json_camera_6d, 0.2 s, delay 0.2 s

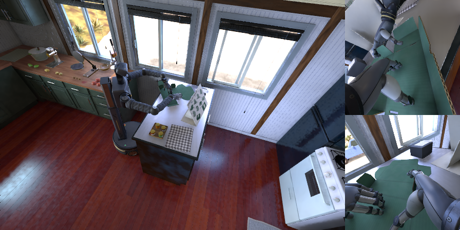R 30 -256 1997, -25 -10 96, 96 -18 23, 96, tips 15 -36 106, 21 130 107, 4 130 109, -13 131 104, -30 124 85. L -74 -308 2077, -1 69 73, -63 -57 53, 96, tips 16 9 123, 21 -106 124, 4 -107 126, -12 -107 122, -28 -104 102. Base. Camera 1327, 4 -68 -73
{"right": {"position": [0.030, -0.256, 1.997], "rotation": [-0.153, -0.978, -0.145, 0.956, -0.183, 0.227], "gripper": 0.096, "thumb": [0.015, -0.036, 0.106], "index": [0.021, 0.130, 0.107], "middle": [0.004, 0.130, 0.109], "ring": [-0.013, 0.131, 0.104], "little": [-0.030, 0.124, 0.085]}, "left": {"position": [-0.074, -0.308, 2.077], "rotation": [-0.779, 0.449, -0.438, -0.627, -0.572, 0.529], "gripper": 0.096, "thumb": [0.016, 0.009, 0.123], "index": [0.021, -0.106, 0.124], "middle": [0.004, -0.107, 0.126], "ring": [-0.012, -0.107, 0.122], "little": [-0.028, -0.104, 0.102]}, "base": [0.000, 0.000, 0.000]}

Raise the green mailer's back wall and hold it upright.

{"right": {"position": [0.005, -0.270, 1.971], "rotation": [-0.116, -0.984, -0.136, 0.954, -0.149, 0.262], "gripper": 0.096, "thumb": [0.015, -0.036, 0.106], "index": [0.021, 0.129, 0.107], "middle": [0.004, 0.130, 0.108], "ring": [-0.012, 0.130, 0.105], "little": [-0.031, 0.125, 0.083]}, "left": {"position": [-0.077, -0.297, 2.093], "rotation": [-0.783, 0.434, -0.445, -0.620, -0.592, 0.514], "gripper": 0.086, "thumb": [0.015, 0.008, 0.123], "index": [0.021, -0.106, 0.124], "middle": [0.005, -0.100, 0.127], "ring": [-0.012, -0.107, 0.122], "little": [-0.028, -0.104, 0.102]}, "base": [0.000, 0.000, 0.000]}
